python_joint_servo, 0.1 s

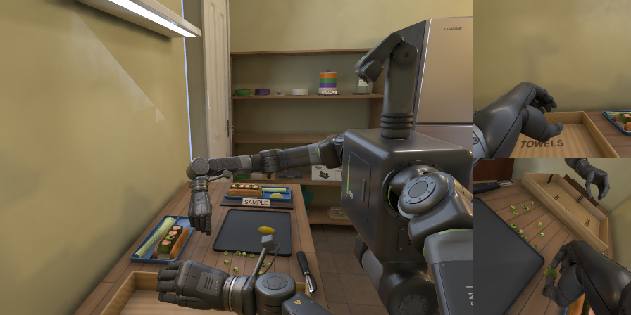R joints 68 41 -65 76 106 -83 -66, 484 -184 907, -9 -2 -100, -13 99 0, 5, tips 18 31 106, 18 58 108, 6 44 68, -10 41 61, -21 40 55. L joints 42 69 -64 127 -24 -37 129, 488 182 1003, 58 -58 -57, -79 -22 -58, 29, tips 15 -25 125, 21 -69 126, 4 -69 125, -12 -70 121, -27 -72 109. Torso joints 307. Base. Camera 334 699 1404, 6 -96 -26, -100 -5 -2
right.servo_j([1.181, 0.710, -1.140, 1.330, 1.851, -1.446, -1.146])
right.gripper.move(0.005)
right.move_thumb(0.018, 0.031, 0.106)
right.move_index(0.018, 0.058, 0.108)
right.move_middle(0.006, 0.044, 0.068)
right.move_ring(-0.010, 0.041, 0.061)
right.move_little(-0.021, 0.040, 0.055)
left.servo_j([0.740, 1.200, -1.124, 2.223, -0.427, -0.638, 2.244])
left.gripper.move(0.029)
left.move_thumb(0.015, -0.025, 0.125)
left.move_index(0.021, -0.069, 0.126)
left.move_middle(0.004, -0.069, 0.125)
left.move_ring(-0.012, -0.070, 0.121)
left.move_little(-0.027, -0.072, 0.109)
torso.move(0.307)
base.move(0.000, 0.000, 0.000)

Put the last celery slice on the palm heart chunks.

right.servo_j([1.175, 0.735, -1.125, 1.361, 1.817, -1.358, -0.990])
right.gripper.move(0.003)
right.move_thumb(0.017, 0.032, 0.105)
right.move_index(0.019, 0.056, 0.107)
right.move_ring(-0.010, 0.040, 0.061)
left.move_index(0.021, -0.069, 0.125)
left.move_middle(0.004, -0.068, 0.125)
left.move_ring(-0.012, -0.069, 0.121)
